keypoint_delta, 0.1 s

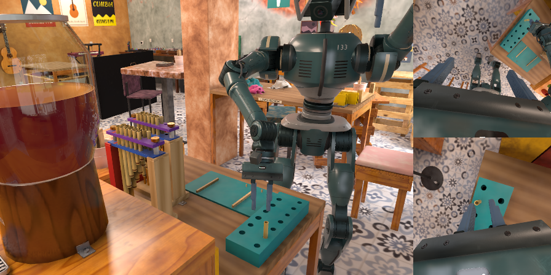R 140 475 745, -7 92 -40, -98 0 17, 28. L 494 3 823, 0 100 0, -96 0 29, 110. Base. Camera 615, -1 34 94, 100 2 0

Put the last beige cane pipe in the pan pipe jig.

R513518493501500500500500498 L500500500 B500500500
